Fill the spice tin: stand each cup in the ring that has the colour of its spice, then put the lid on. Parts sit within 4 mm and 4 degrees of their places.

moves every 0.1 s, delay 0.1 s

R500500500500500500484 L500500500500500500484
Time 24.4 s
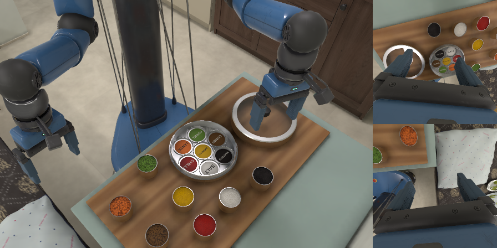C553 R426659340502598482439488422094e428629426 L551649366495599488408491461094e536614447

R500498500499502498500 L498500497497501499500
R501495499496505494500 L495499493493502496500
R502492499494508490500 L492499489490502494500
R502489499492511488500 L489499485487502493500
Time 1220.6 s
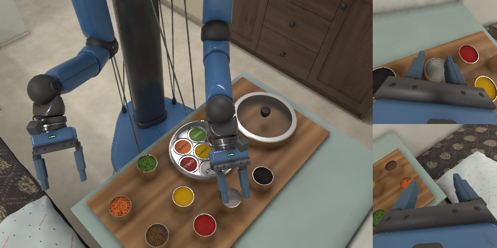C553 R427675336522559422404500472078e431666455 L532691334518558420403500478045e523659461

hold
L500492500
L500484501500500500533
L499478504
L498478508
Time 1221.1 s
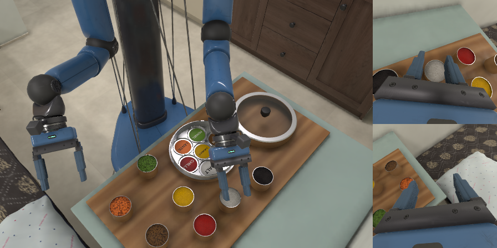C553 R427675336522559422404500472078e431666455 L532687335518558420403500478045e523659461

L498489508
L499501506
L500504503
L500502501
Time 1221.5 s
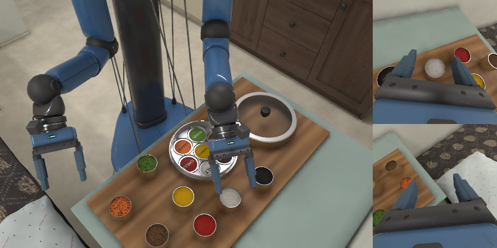C553 R427675336522559422404500472078e431666455 L531683338518558420403500478078e523660464

hold
hold
L500506498
L501512495
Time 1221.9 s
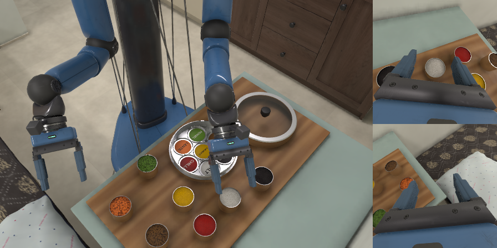C553 R427675336522559422404500472078e431666455 L531684338518558420403500478078e523660464

L502514493
L501512494
L500509496
L500506498500501500467
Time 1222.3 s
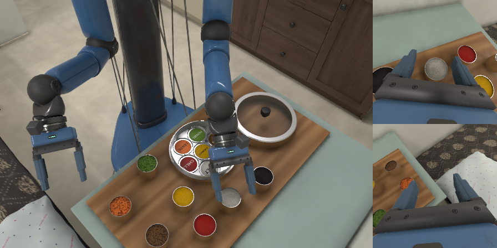C553 R427675336522559422404500472078e431666455 L532690335518558420403500478078e523659462

L501503499
L501502499
hold
hold
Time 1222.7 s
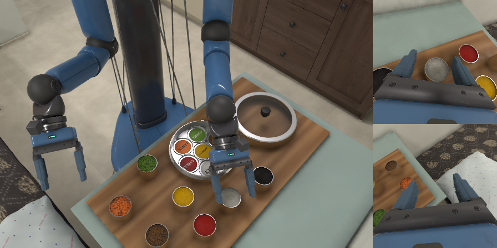C553 R427675336522559422404500472078e431666455 L532691334518558420402500478070e523659461

hold
hold
hold
hold
L499492501
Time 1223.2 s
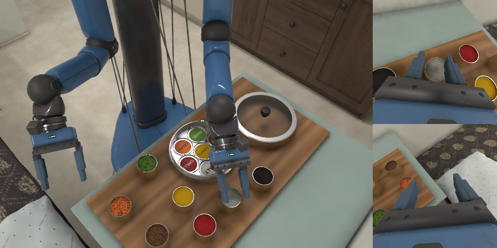C553 R427675336522559422404500472078e431666455 L532691334518558420402500478045e523659461

L499484501500500500533
L499478504
L499478507
L499489508
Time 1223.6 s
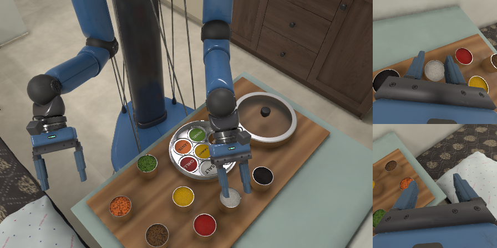C553 R427675336522559422404500472078e431666455 L532684336518558420402500478045e523659462

L499501506
L499504503
hold
hold
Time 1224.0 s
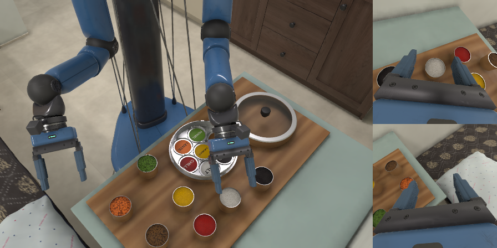C553 R427675336522559422404500472078e431666455 L531683338518558420402500478078e523660464

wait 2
L501506498
L501513495
L501514494
L501512494
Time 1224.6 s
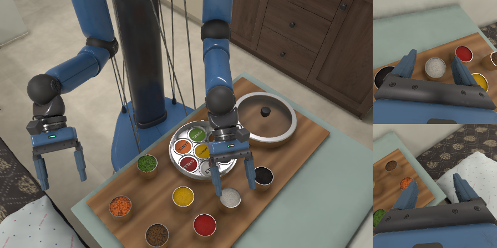C553 R427675336522559422404500472078e431666455 L531686337518558420402500478078e523659463

L501509496
L501506497500500500467
hold
L500502499
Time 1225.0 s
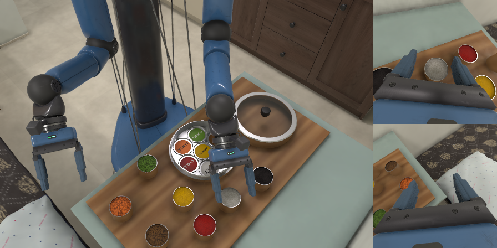C553 R427675336522559422404500472078e431666455 L532691335518558420402500478078e523659461

L500501500
hold
hold
hold
